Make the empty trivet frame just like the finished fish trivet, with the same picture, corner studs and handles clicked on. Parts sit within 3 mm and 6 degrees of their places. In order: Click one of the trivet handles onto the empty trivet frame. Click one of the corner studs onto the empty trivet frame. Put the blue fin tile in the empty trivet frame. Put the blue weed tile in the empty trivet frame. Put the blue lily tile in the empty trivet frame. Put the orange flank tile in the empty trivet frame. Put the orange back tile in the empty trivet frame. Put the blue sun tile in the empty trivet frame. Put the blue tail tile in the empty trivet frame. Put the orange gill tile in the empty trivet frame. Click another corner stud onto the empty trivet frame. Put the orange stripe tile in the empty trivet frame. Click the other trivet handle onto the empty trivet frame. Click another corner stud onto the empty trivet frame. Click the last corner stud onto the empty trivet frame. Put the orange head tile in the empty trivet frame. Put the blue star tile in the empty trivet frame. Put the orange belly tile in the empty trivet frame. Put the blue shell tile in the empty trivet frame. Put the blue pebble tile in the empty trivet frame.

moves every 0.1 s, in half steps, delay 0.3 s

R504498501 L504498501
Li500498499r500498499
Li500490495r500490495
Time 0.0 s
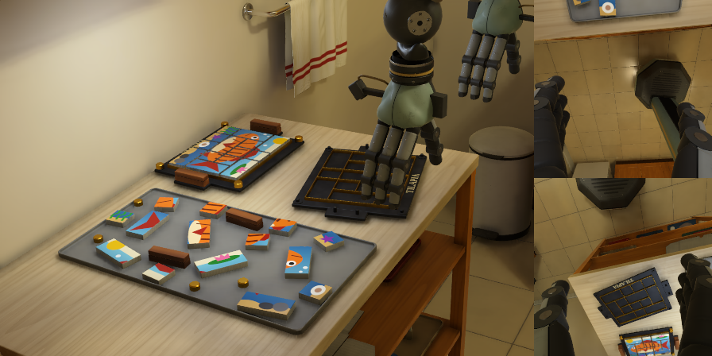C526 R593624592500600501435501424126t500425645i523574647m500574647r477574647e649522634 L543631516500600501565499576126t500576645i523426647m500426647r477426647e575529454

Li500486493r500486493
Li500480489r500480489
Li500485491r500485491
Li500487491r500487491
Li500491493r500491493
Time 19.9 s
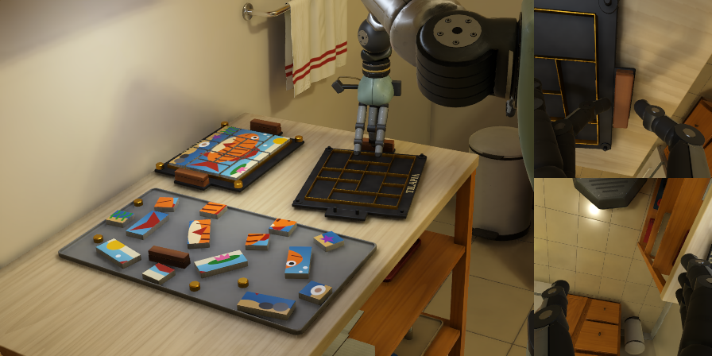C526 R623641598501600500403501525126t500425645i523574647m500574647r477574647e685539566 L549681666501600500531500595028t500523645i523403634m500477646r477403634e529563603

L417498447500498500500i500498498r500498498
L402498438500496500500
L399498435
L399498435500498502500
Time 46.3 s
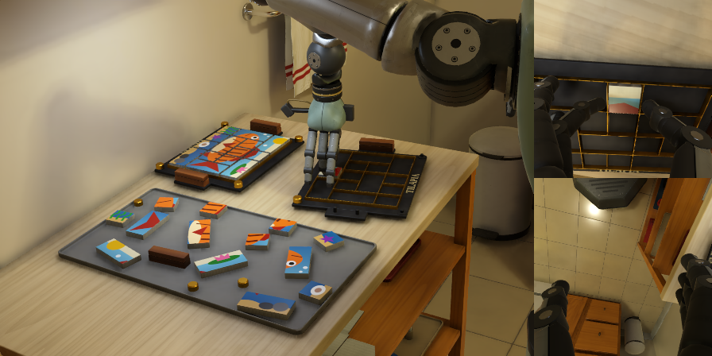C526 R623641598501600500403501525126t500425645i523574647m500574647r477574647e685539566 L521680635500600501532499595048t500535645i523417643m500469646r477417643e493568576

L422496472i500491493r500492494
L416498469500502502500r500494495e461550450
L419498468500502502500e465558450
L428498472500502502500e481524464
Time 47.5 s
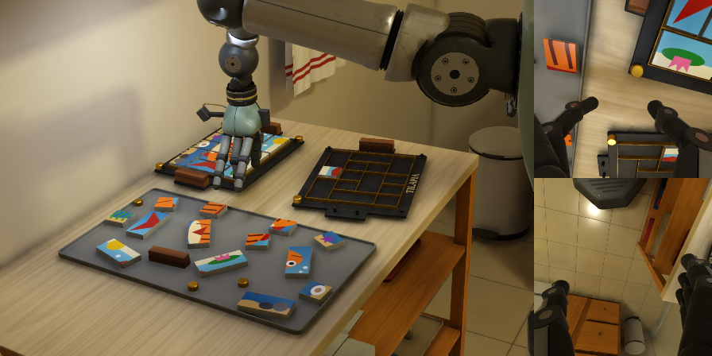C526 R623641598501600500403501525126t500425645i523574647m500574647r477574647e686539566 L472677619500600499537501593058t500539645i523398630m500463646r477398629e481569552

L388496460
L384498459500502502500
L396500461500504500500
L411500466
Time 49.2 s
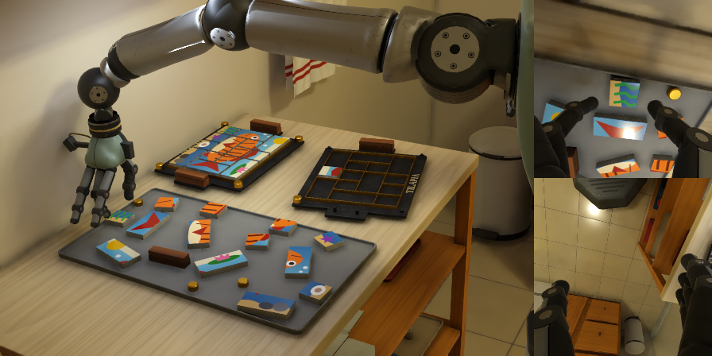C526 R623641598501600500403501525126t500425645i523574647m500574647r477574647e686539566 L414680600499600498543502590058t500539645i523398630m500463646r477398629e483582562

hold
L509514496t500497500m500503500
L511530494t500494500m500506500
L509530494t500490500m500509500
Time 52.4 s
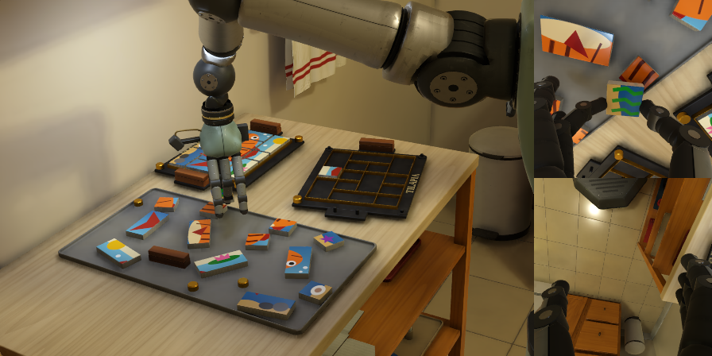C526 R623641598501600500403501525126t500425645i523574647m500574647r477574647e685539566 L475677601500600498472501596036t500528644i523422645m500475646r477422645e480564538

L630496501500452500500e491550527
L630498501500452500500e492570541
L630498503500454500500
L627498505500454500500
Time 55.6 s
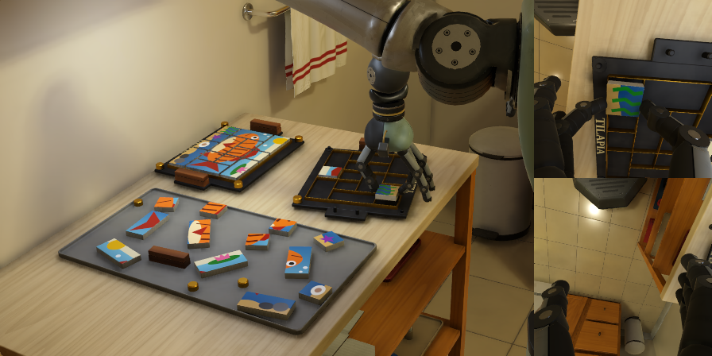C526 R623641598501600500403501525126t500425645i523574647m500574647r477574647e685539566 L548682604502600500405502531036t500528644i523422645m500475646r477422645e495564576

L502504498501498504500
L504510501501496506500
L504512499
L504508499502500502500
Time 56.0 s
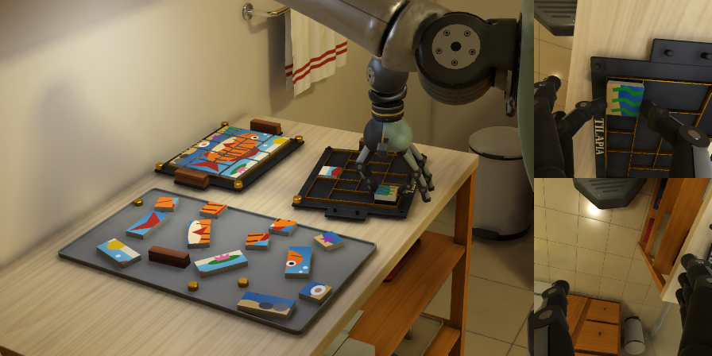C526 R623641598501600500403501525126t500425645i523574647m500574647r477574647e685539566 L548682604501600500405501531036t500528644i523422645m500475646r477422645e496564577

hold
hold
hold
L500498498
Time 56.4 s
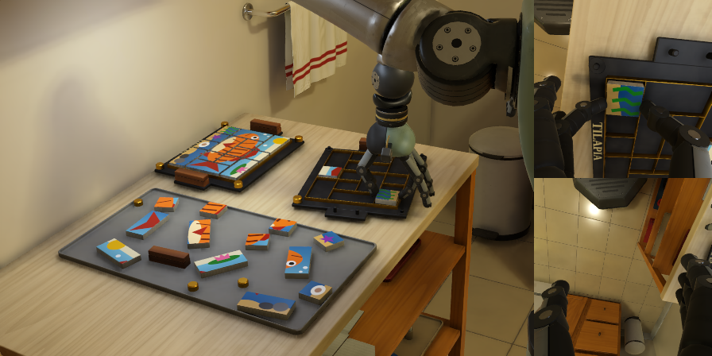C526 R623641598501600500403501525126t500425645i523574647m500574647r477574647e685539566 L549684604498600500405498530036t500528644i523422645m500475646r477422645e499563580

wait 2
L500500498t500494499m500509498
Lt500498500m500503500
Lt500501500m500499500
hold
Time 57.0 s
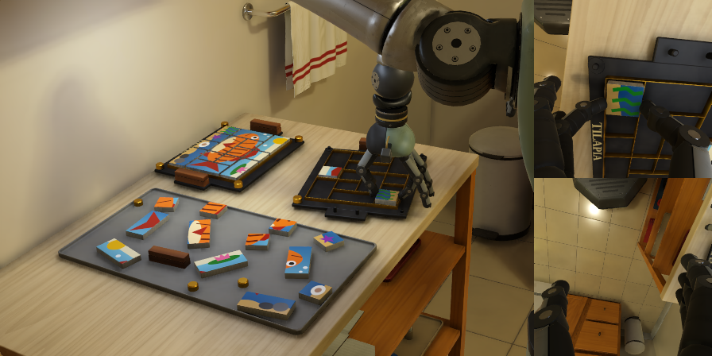C526 R623641598501600500403501525126t500425645i523574647m500574647r477574647e685539566 L548685604498600501405498530036t500528644i523422645m500474646r477422645e498564580

Lt500501500
Lt500501500m500499500
L503484496t500503500m500497500
L501468496t500507500i500492496m500492500r500492496
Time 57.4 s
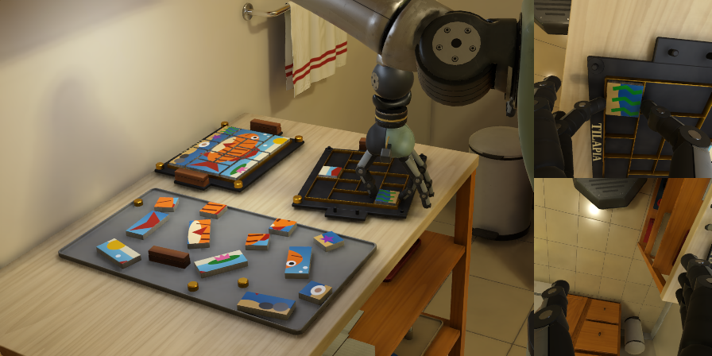C526 R623641598501600500403501525126t500425645i523574647m500574647r477574647e685539566 L548685604498600501405498530040t500530645i523422645m500473646r477422645e498564580

L491462494500502500500t500509500i500486492m500491500r500484491
L477464491500506500500t500507500i500486492r500483490
L454476497500512500500i500487491r500485490
L433492499500516500500i500488492r500490492
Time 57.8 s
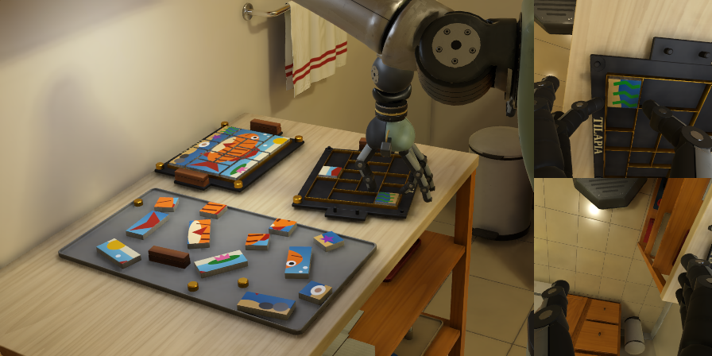C526 R623641598501600500403501525126t500425645i523574647m500574647r477574647e685539566 L548680604498600500405498530051t500535645i523416642m500467646r477415642e496562576

L430500492500518500500i500490493r500493494
L440500482500518500500e474502446
L444498475500516500500i500497498r500497498e498454457
L439494470500516502500e507436456
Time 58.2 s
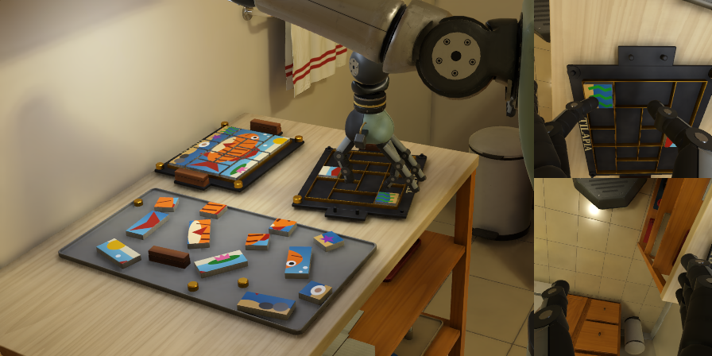C526 R623641598501600500403501525126t500425645i523574647m500574647r477574647e685539566 L537677604499600501408499539058t500539645i523402633m500463646r477401632e488566566

L429496457498520500500e508436447
L415500445498524500500e512432439
L408500431500526500500
L408500417498528498500
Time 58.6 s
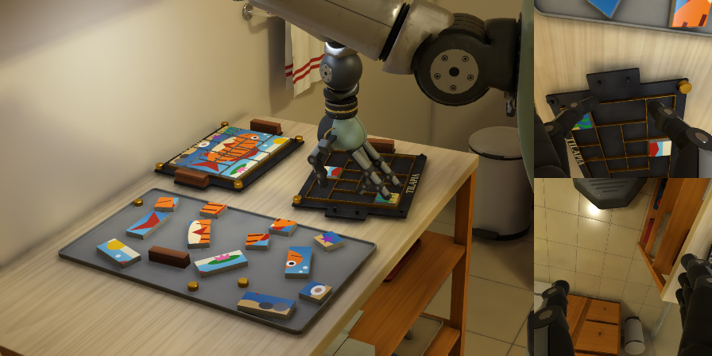C526 R623641598501600500403501525126t500425645i523574647m500574647r477574647e686539566 L521677597500600500415500553058t500539645i523398630m500463646r477397629e486557551

L414498408498530498500
L419498403500532500500
L419500406500532500500
L413500416498530498500
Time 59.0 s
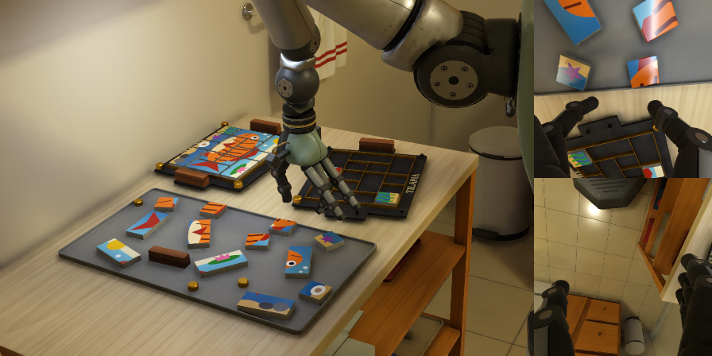C526 R623641598501600500403501525126t500425645i523574647m500574647r477574647e685539566 L500677581500600500429500570058t500539645i523398629m500463646r477397629e490543537

L410500427498530498500
L414500440498530500500
L430504452500526500500
L450510464500520500500
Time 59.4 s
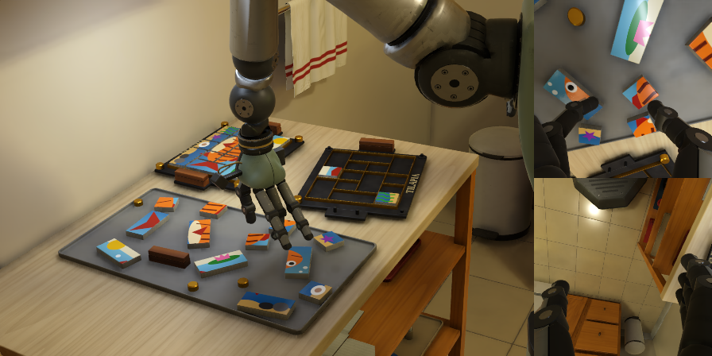C526 R623641598501600500403501525126t500425645i523574647m500574647r477574647e685539566 L481677563501600499447501585058t500539645i523398629m500463646r477397629e494537528

L468512477500514502500
L482512486500508502500
L493508493500504500500
hold
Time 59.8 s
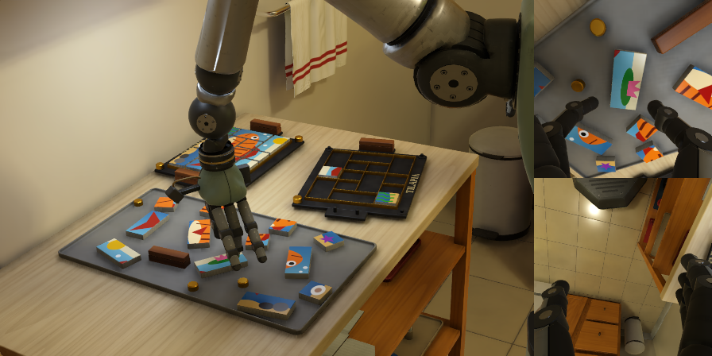C526 R623641598501600500403501525126t500425645i523574647m500574647r477574647e685539566 L469679555501600499461501592058t500539645i523398629m500463646r477397629e493538528

hold
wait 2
L498514500t500497500m500503500
L496530499t500494500m500506500
L498530500500498500500t500491500m500509500
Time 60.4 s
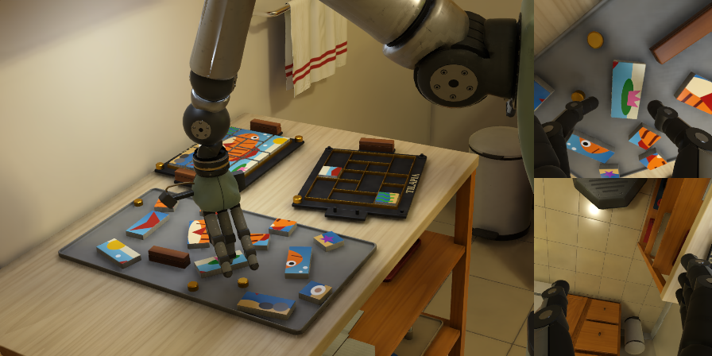C526 R623641598501600500403501525126t500425645i523574647m500574647r477574647e685539566 L468680554501600499463502593058t500539645i523398629m500463646r477397629e492539528

L498520500t500489500m500511500
L500510500t500498500m500502500
L502502498t500495499i500503502m500507499r500502501
Lt500499500i500499500m500502500r500501500
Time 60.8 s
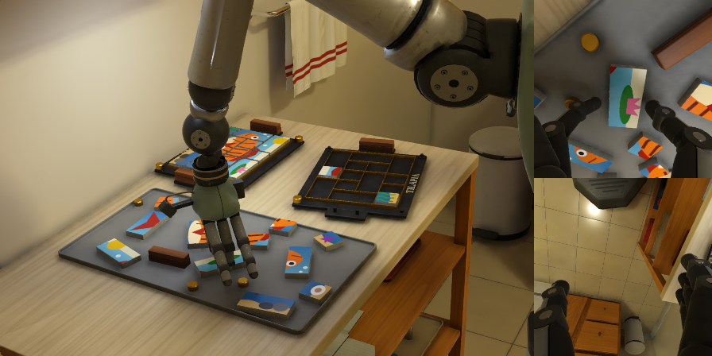C526 R623641598501600500403501525126t500425645i523574647m500574647r477574647e685539566 L467685554501600498462502593049t500535645i523398629m500468646r477397629e489543530

Lt500495499i500501501m500507499r500501501
Lt500492498i500504504m500511497r500505504
Lt500491498i500506505m500513497r500506505
Lt500491498i500506505r500506505
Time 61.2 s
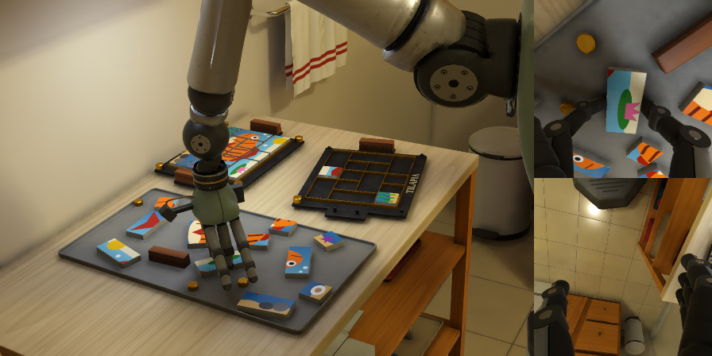C526 R623641598501600500403501525126t500425645i523574647m500574647r477574647e686539566 L467686555500600498462502592039t500530645i523399630m500474646r477399630e488545530

Li500506505r500506505
L500496498t500491498i500507505r500507505
L501484496
L502468498i500505503m500513496r500506504
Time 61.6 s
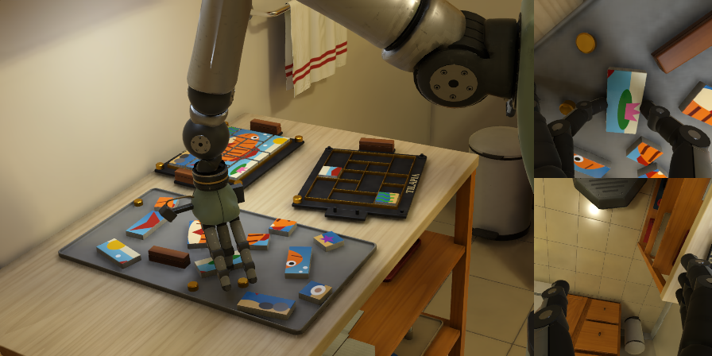C526 R623641598501600500403501525126t500425645i523574647m500574647r477574647e685539566 L467686555501600498462502593036t500529645i523404635m500475646r477404635e488545530

L507456505500498500500i500505503r500506504
L515456517500494500500i500506503r500506503
L527470540500490500500
L539488561500484502500i500505503
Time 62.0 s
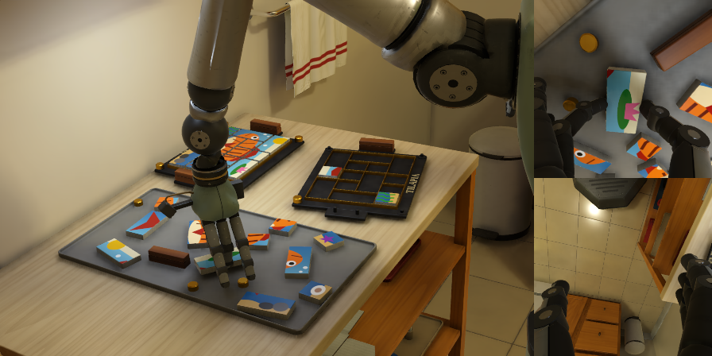C526 R623641598501600500403501525126t500425645i523574647m500574647r477574647e685539566 L467683555501600498462502593036t500528645i523411640m500474646r477411640e490542529

L553498582500478502500i500505502r500504502
L564498598500476500500
L567498605500474500500r500505502
L567498605500474500500i500502501r500503501
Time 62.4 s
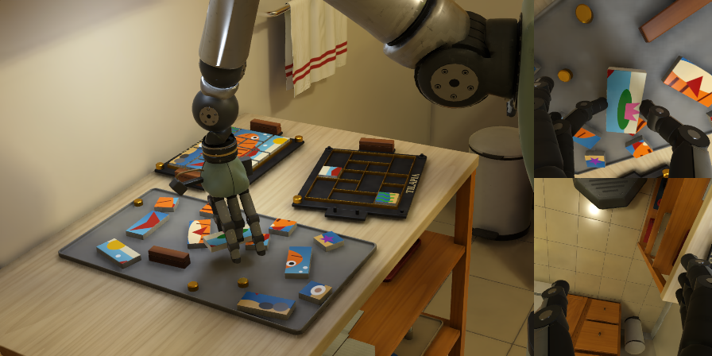C526 R623641598501600500403501525126t500425645i523574647m500574647r477574647e685539566 L474677566500600498453501588036t500528645i523417643m500475646r477417643e492540532

L569496605500474500500
L565496603500474500500
L567496605502474500500
L567496605502474500500
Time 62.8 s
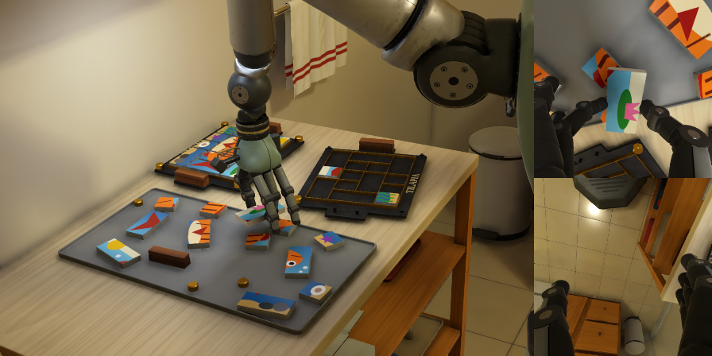C526 R623641598501600500403501525126t500425645i523574647m500574647r477574647e685539566 L487678586501600498439502579036t500528645i523421644m500475646r477422645e488546539

L553496584502480502500e483586554
L543496563502484500500
L535494552502488500500
L533494549502488500500e518516553
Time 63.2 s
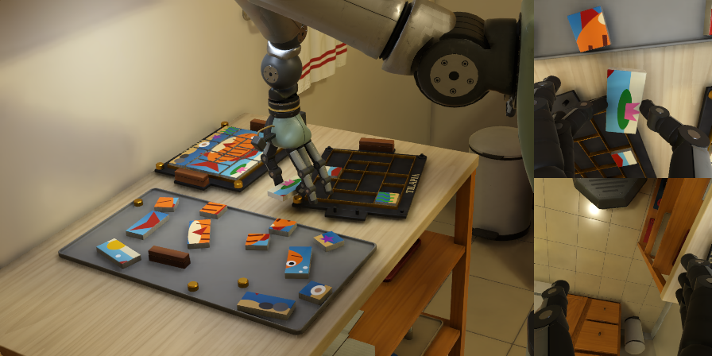C526 R623641598501600500403501525126t500425645i523574647m500574647r477574647e685539566 L503678612501600499423502563036t500528645i523422645m500475646r477422645e483565555

L536496554500484500500e541470569
L544494566502484500500e563448584
L550496569502484500500e567456583
L551498571500480500500e568474579
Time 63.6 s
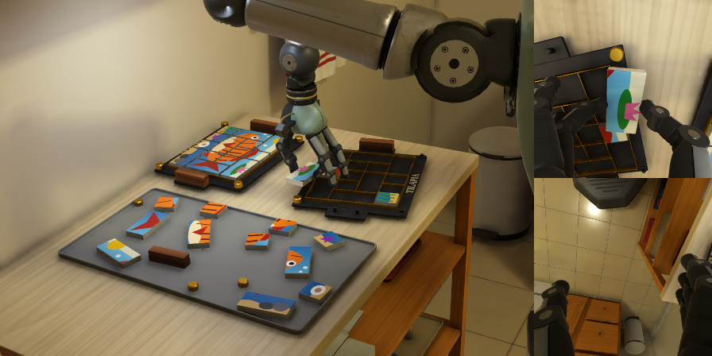C526 R623641598501600500403501525126t500425645i523574647m500574647r477574647e686539566 L509678622501600499417502556036t500528645i523422645m500475646r477422645e484571562

L552498578500476498500e568490577
L546504568502478498500
L535512550502482500500
L522514531502488500500
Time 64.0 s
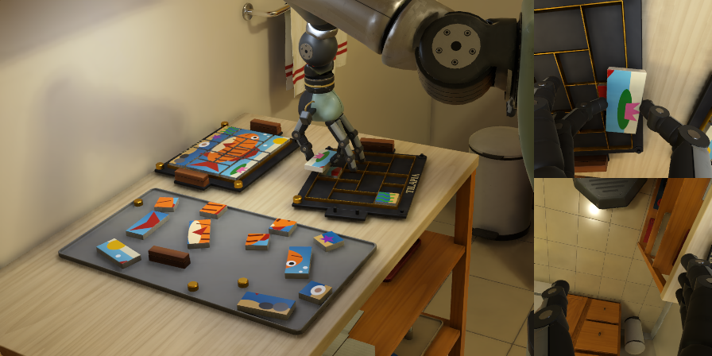C526 R623641598501600500403501525126t500425645i523574647m500574647r477574647e685539566 L519678638501600499410501544036t500528645i523422645m500475646r477422645e498562579

L513510517
L507504507502498500500
hold
hold
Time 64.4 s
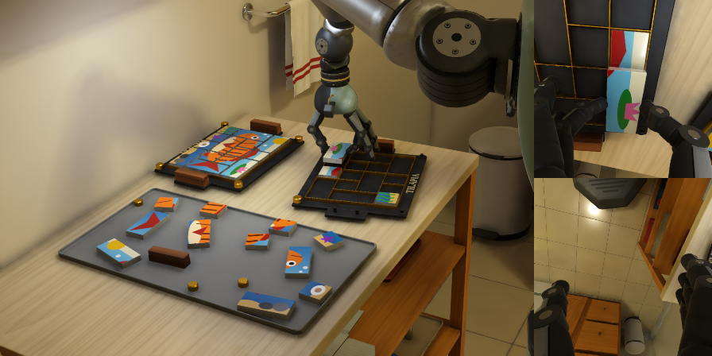C526 R623641598501600500403501525126t500425645i523574647m500574647r477574647e685539566 L527681650501600499405501531036t500528645i523422645m500475646r477422645e509564591

hold
L500504498
L498510500502500502500
L498510500
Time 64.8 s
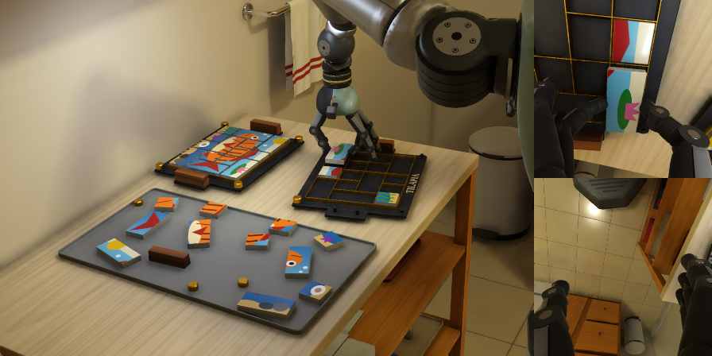C526 R623641598501600500403501525126t500425645i523574647m500574647r477574647e685539566 L528682651501600500405501530036t500528645i523422645m500475646r477422645e510564591

L500506500500502502500
hold
hold
L501500496
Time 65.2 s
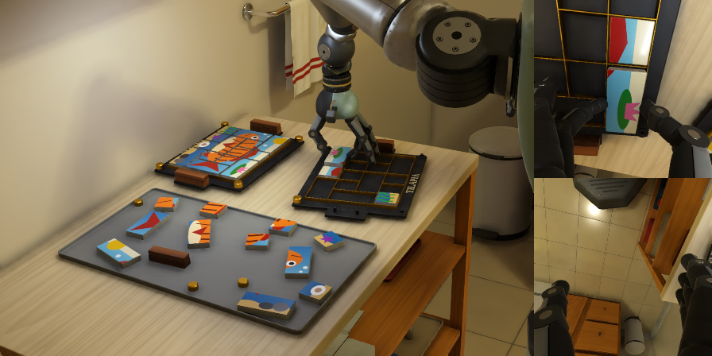C526 R623641598501600500403501525126t500425645i523574647m500574647r477574647e685539566 L527684652500600500405500531036t500528645i523422645m500475646r477422645e511565592

hold
hold
L500502498t500496499m500506498
Lt500499500m500500501
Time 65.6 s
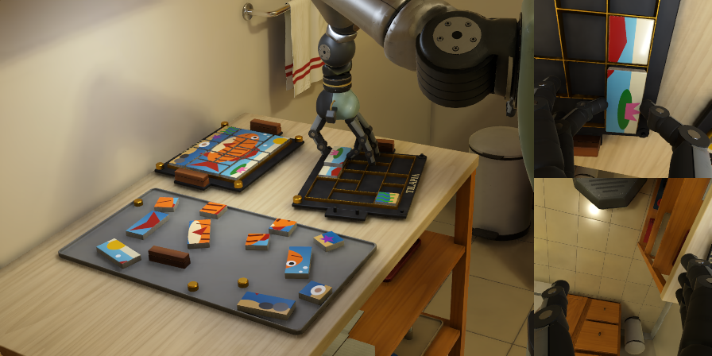C526 R623641598501600500403501525126t500425645i523574647m500574647r477574647e685539566 L527684652500600500405500531036t500529645i523422645m500475646r477422645e511565593

L503502496500500500500t500501500m500499500
hold
Lt500501500m500498501
L500498498m500497501
L500484498t500504499i500498499m500492501r500498499
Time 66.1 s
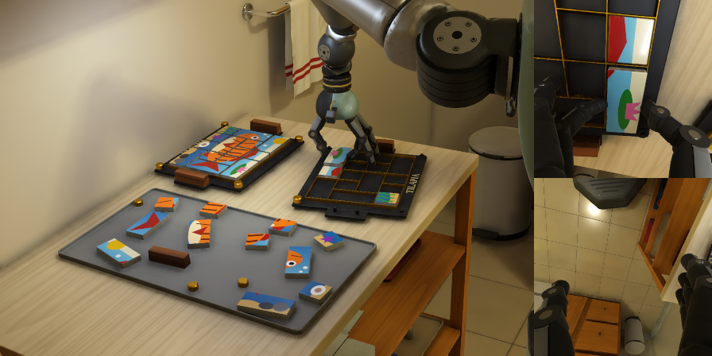C526 R623641598501600500403501525126t500425645i523574647m500574647r477574647e685539566 L527685652500600500405500531038t500531645i523422645m500475645r477422645e511565593

L501470496t500508499i500487493m500486501r500488494
L498462487t500507500i500486492m500489501r500486492
L492464476i500486492m500494500r500486492
L482478458500502500500i500487491r500487491
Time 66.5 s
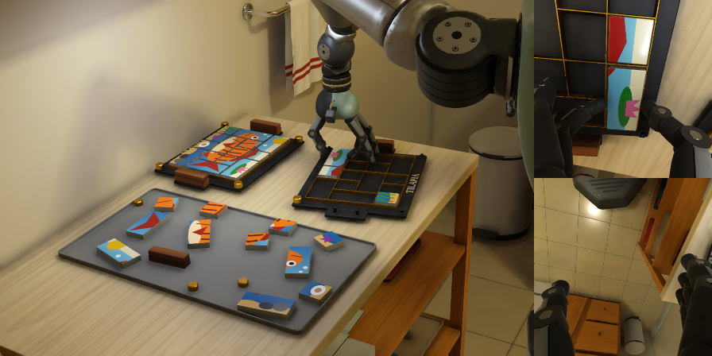C526 R623641598501600500403501525126t500425645i523574647m500574647r477574647e685539566 L527683652500600500405500531045t500533645i523421645m500470646r477421645e510564592

L470492437i500489492r500489492
L461496419500504500500i500493494r500492494
L455498408500506500500
L461498411i500499499e433528424
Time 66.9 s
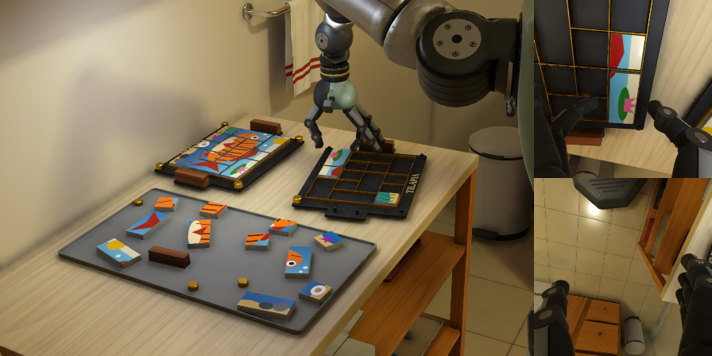C526 R623641598501600500403501525126t500425645i523574647m500574647r477574647e685539566 L524677645500600500405500532058t500538645i523403634m500462646r477404634e503561584

L466498424498502500500i500496497r500499499e441540429
L469498431498504500500r500498498e457524437
L469498429i500498498e479486443
L467496428500504500500e496454450
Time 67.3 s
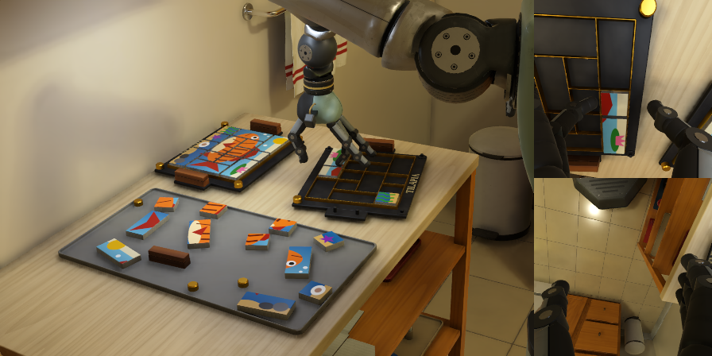C526 R623641598501600500403501525126t500425645i523574647m500574647r477574647e685539566 L516677629500600500406500534059t500539645i523401632m500462646r477399631e491565570

L465496420e505438452
L459498408498502500500e510436447
L454500401498504500500e511442443
L457500406500504500500e513450445
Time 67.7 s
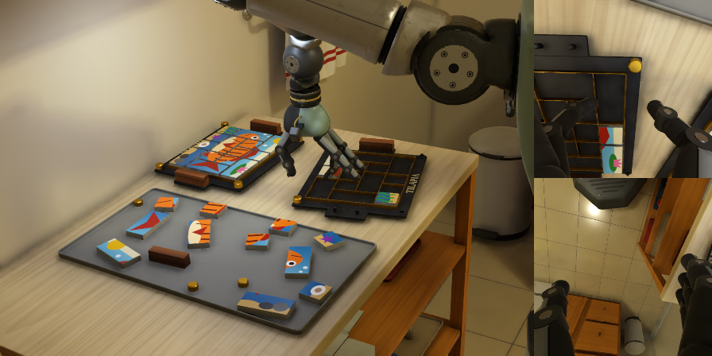C526 R623641598501600500403501525126t500425645i523574647m500574647r477574647e686539566 L509677614501600500407501537059t500539645i523398629m500462646r477399631e485563556

L463500419500504500500
L472506437
L480510455498502500500
L489512471
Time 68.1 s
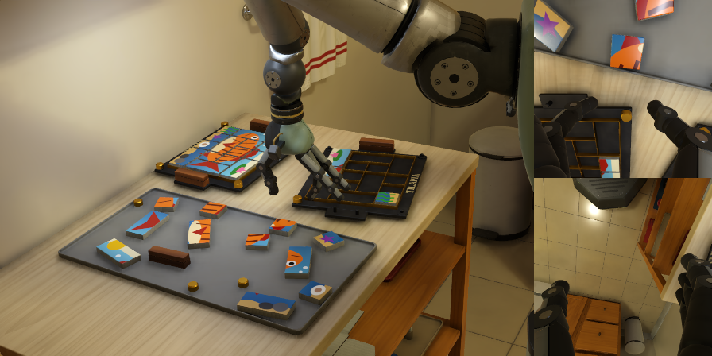C526 R623641598501600500403501525126t500425645i523574647m500574647r477574647e685539566 L500677595501600500408501540059t500539645i523398629m500462646r477399631e487549544

L495510483
L500504492
L501500496
hold
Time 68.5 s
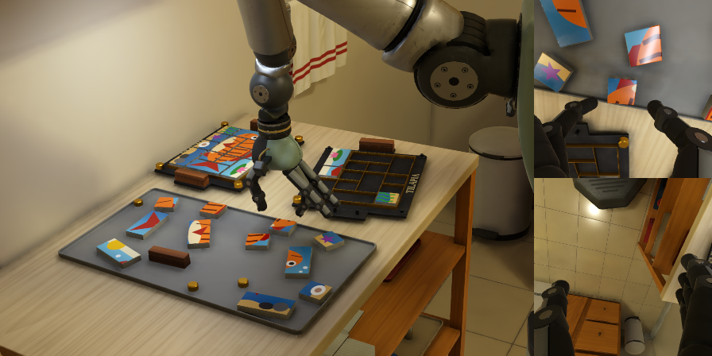C526 R623641598501600500403501525126t500425645i523574647m500574647r477574647e685539566 L494679584501600499409502541059t500539645i523398629m500462646r477399631e488546539

hold
hold
L504516499502500498500t500499500r500498498
L508532500t500496500m500504500
L506532499t500492500m500507500
